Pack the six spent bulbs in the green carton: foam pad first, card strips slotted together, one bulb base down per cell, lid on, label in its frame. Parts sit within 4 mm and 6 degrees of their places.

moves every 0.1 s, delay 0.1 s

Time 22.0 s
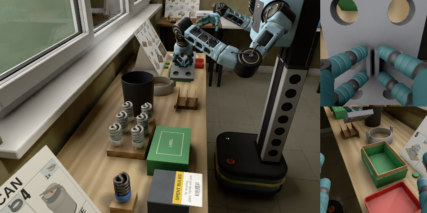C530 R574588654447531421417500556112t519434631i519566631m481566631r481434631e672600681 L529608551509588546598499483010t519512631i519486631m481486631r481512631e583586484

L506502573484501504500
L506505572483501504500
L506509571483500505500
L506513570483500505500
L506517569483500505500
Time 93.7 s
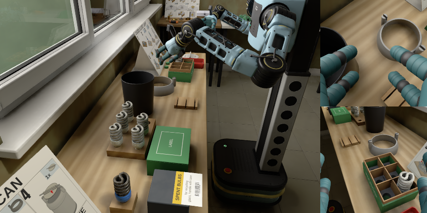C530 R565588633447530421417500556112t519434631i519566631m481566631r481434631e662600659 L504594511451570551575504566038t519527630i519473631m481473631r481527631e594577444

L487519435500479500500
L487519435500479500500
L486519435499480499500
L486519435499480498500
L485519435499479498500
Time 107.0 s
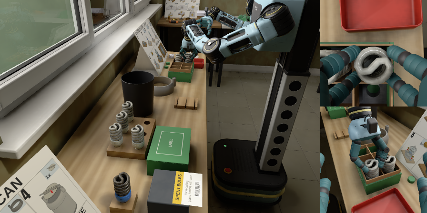C530 R562593651447530421417500556112t519434631i519566631m481566631r481434631e658599664 L544625621508590543598501478030t519523630i519477631m481478631r481522631e563587525

L498506497502500497500i501518494m501518494r501482494
L500505498i501518494m501518494r501482494
Li501518494m501518494r501482494
L501501499i501518494m501518494r501482494
Li501518494m501518494r501482494
Li501518494m501518494r501482494
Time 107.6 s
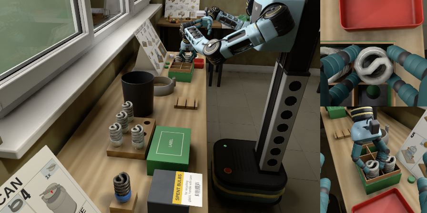C530 R562593651447530421417500556112t519434631i519566631m481566631r481434631e658599664 L543627620511589545598499478029t519523630i519477631m481478631r481522631e563588524

Li501518494m501518494r501482494
L501499499i501518494m501518494r501482494
Li501518494m501518494r501482494
Li501518494m501518494r501482494
Li501518494m501518494r501482494
Lt499490497i501517494m501517494r501483494
Lt500495499i501508498m501509498r501492498
Lt500501500i500499500m500499500r500501500
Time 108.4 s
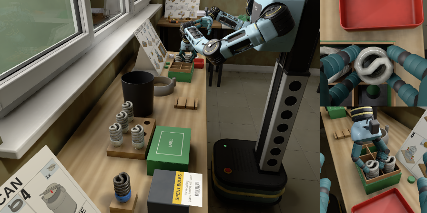C530 R562593651447530421417500556112t519434631i519566631m481566631r481434631e658599664 L543627620511589545598499478030t519523630i519477631m481478631r481522631e563588524

Lt500502500i500498500m500498500r500502500
Lt500503500i500497500m500497500r500503500
hold
hold
Lt500499500
Lt499500500m500499500r500501500
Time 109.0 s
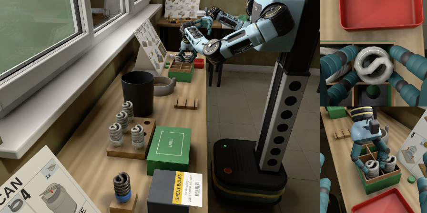C530 R562593651447530421417500556112t519434631i519566631m481566631r481434631e658599664 L543627620511589545598499478036t519526631i519473631m481474631r481526631e563588524

Lt500501500m500498500r500502500
Li500499500
Lm500499500
hold
L500497499
L501486499
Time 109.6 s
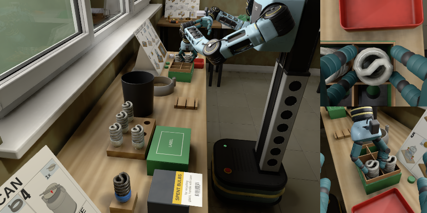C530 R562593651447530421417500556112t519434631i519566631m481566631r481434631e658599664 L543627620511589545598499478038t519527631i519473631m481473631r481527631e563588524

L500472497501499500500
L498458489503498500500
L495452478504495500500
L490462463505490501500
L487476451505485501500
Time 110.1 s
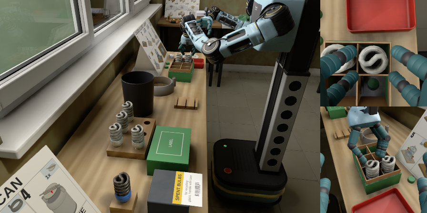C530 R562593651447530421417500556112t519434631i519566631m481566631r481434631e658599664 L542615618509588547598500481038t519527631i519473631m481473631r481527631e561586521

L484489442506481502500
L483495436505479502500
L482498432505478503500e512513434
L482499430505478503500
L481499429505478503500
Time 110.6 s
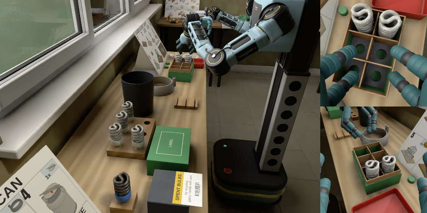C530 R562593651447530421417500556112t519434631i519566631m481566631r481434631e658599664 L536609595493583555600504506038t519527631i519473631m481473631r481527631e562592498

L481499429504478503500
L481498429504477503500
L481499429504477503500
L481499429504477503500
L481499429504478504500
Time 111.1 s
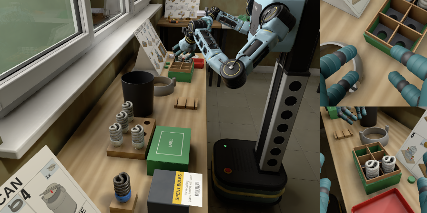C530 R562593651447530421417500556112t519434631i519566631m481566631r481434631e657599664 L527608566472579555592506538038t519527631i519473631m481473631r481527631e573594472

L481499430505478504500
L481498430505478504500e538474451
L481498430505477503500e537468455
L480498430504477503500e535462459
L481498431503477503500
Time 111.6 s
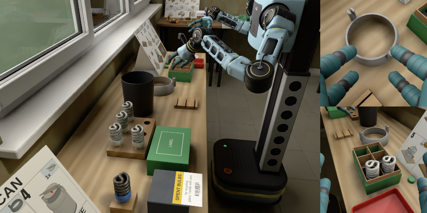C530 R562593651447530421417500556112t519434631i519566631m481566631r481434631e657599664 L518607537452573549575506566038t519527631i519473631m481473631r481527631e589586451

L480498431501477502500
L481497431501477501500
L480497432500477500500e516449481
L480496434500478500500e518474488
L480496434500478500500
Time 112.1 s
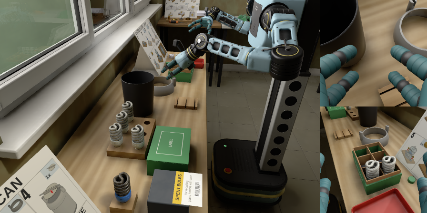C530 R562592651447530421417500556112t519434631i519566631m481566631r481434631e657598664 L510607508437570532550505587038t519527631i519473631m481473631r481527631e601566438

L481496432500477500500
R501499499 L481497429500476500500
L481498429500476500500e510513502
L481500429500476499500e503505501
L481502430500476499500e498499500
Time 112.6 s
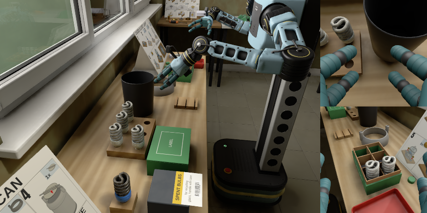C530 R562592651447530421417500556112t519434631i519566631m481566631r481434631e657598664 L501605480430570512521504598039t519527631i519473631m481473631r481527631e607569438

L481505431501476498500e494494499
L480509432501476497500
L480512433502477496500
L481514431502477496500
L482514434502478496500
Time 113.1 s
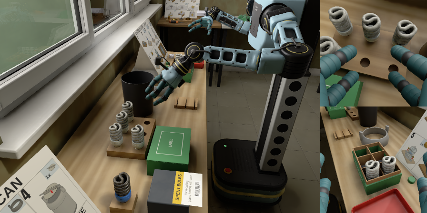C530 R562592650447530421417500556112t519434631i519566631m481566631r481434631e657599664 L491608449433573489485501599039t519527631i519473631m481473631r481527631e602564437

L486513445501481496500
L489511460501486497500
L494508478
L497504491500496499500
L500502498
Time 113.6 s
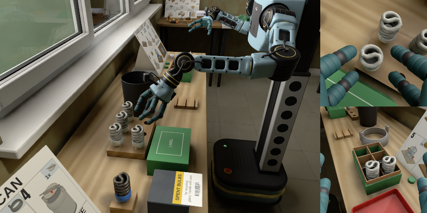C530 R562592650447531421417500556112t519434631i519566631m481566631r481434631e657599664 L486613430439576478465500594039t519527631i519473631m481473631r481527631e596570440

hold
hold
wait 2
L501500502
hold
hold
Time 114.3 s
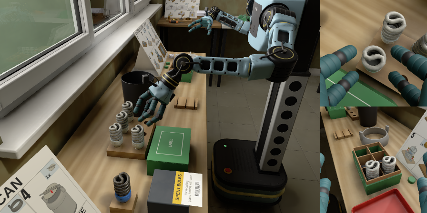C530 R562592650447531421417500556112t519434631i519566631m481566631r481434631e657599664 L486613430440576477464500593039t519527631i519473631m481473631r481527631e596571441

L502499501
hold
hold
hold
L498501498501500497500t500507500i500493500m500493500r500507500
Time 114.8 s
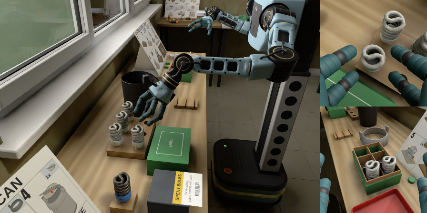C530 R562592650447531421417500556112t519434631i519566631m481566631r481434631e657599664 L486613430440576477464500593039t519527631i519473631m481473631r481527631e596571441

L494504497502500494500
L490508495504499490500
L488510496505500487500
L489512498504500489500
L493514500502500492500
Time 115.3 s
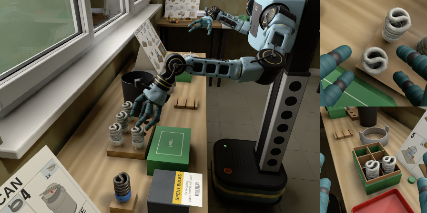C530 R562592650447531421417500556112t519434631i519566631m481566631r481434631e657599664 L482617428451585481463500593052t519534631i519466631m481466631r481534631e586576447

L497517500
L500519500
L500519500500500500500
L501518500
L501513500
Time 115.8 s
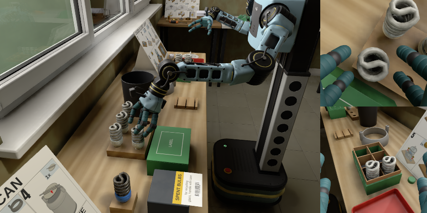C530 R562592650447531421417500556112t519434631i519566631m481566631r481434631e658599664 L481624428454587481463500593052t519534631i519466631m481466631r481534631e583578450

hold
hold
hold
hold
Lt500495500i500505500m500505500r500495500
hold
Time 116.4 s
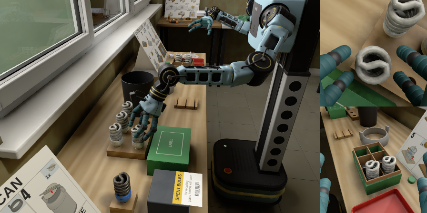C530 R562592650447531421417500556112t519434631i519566631m481566631r481434631e657599664 L482627428454587481463500593052t519534631i519466631m481466631r481534631e583579450

Lm500505500
Lt500496500i500505500m500505500r500495500
Lt500496500i500505500m500505500r500495500
Lt500496500m500505500r500495500
Lt500496500i500505500m500505500r500495500
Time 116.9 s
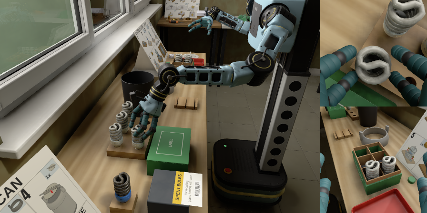C530 R562592650447531421417500556112t519434631i519566631m481566631r481434631e657599664 L482627428454587481463500593038t519527631i519473631m481473631r481527631e583579450

Lt500496500i500504500m500505500r500495500
Lt500501500i500505500m500505500r500495500
Lt500498500i500504499m500504499r500496499
Lt500493498i500511497m500512496r500489497
Lt500488497i500516495m500517494r500483494
Lt500491498i500513497m500513496r500486496
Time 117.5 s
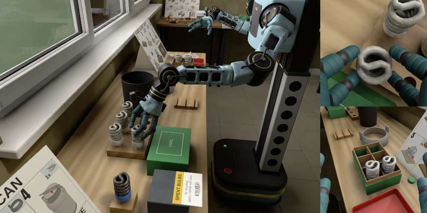C530 R562592650447531421417500556112t519434631i519566631m481566631r481434631e657599664 L482627428454587481463500593032t519525631i519476631m481477631r481524631e583579450

Li500512496
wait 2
L501486501
L502472502500501500500
L506459511500504500500
L512454522500509500500i500513497m500513496r500486496
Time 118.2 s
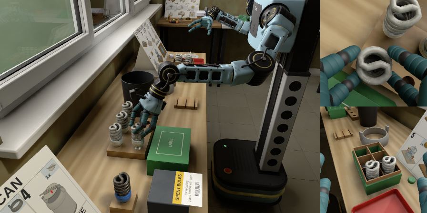C530 R562592650447531421417500556112t519434631i519566631m481566631r481434631e657599664 L482623428454587481464500593030t519524631i519477631m481478631r481523631e583578450

L520456536500514500500t499490497i500515496m500515495r500484495e521482481
L525461547500518500500t499489497i500517495m500517494r500482494e525478479
L529466554500521499500t499488496i500518493m500518493r500481493
L530471558500523499500
L529475560501523498500i500518494
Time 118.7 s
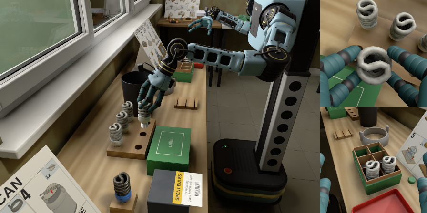C530 R562592650447530421417500556112t519434631i519566631m481566631r481434631e657599664 L489606442450586489482501598030t519523630i519477631m481478631r481522631e591570442

L528480561501524498500
L526486562501524498500
L525492562501525499500
L524497563501525499500
L523500563501525499500
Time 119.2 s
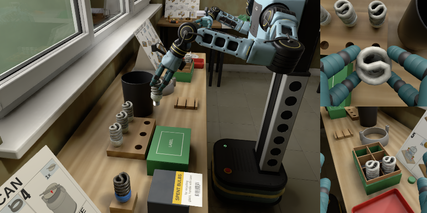C530 R562592650447530421417500556112t519434631i519566631m481566631r481434631e657599664 L499599468451587505514502599029t519523630i519477631m481478631r481522631e597563438

L522501564501525499500
L522502564501525499500
L522502565500525499500
L522502565500525499500
L521502565500525499500
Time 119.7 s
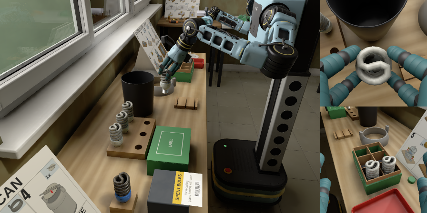C530 R562592650447531421417500556112t519434631i519566631m481566631r481434631e657599664 L508599494457587522547502588029t519523630i519477631m481478631r481522631e594569441

L521501564501525500500
L520501564501525500500
L520500564501525500500
L520500564500525499500
L520501564500525499500
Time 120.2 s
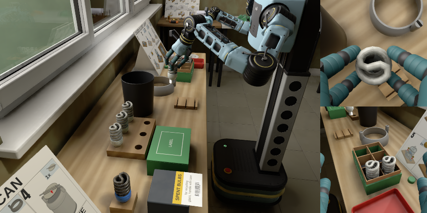C530 R562592650447531421417500556112t519434631i519566631m481566631r481434631e657599664 L516600521467588535575502566029t519523630i519477631m481478631r481522631e583579450

L520500564500525499500
L520500564500524500500
L521500564501524500500
L520500564501524500500
L518501563501525499500
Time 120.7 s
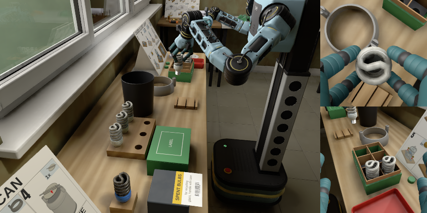C530 R562592651447531421417500556112t519434631i519566631m481566631r481434631e657599664 L524601548482588543593501536029t519523630i519477631m481478631r481522631e571586466

L515501563500524500500
L509502563500524500500
L502503563500523500500
L492504562501522500500
L484505560501521500500
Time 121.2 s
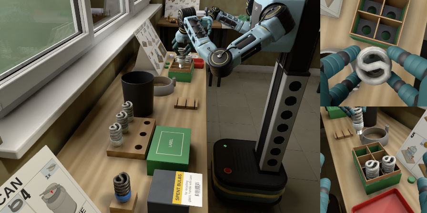C530 R562593651447530421417500556112t519434631i519566631m481566631r481434631e658599664 L529602578500589546600500499029t519523630i519477631m481478631r481522631e559586493

L481505550501517500500
L482504538501512500500
L488502522501507501500
L494501509
hold
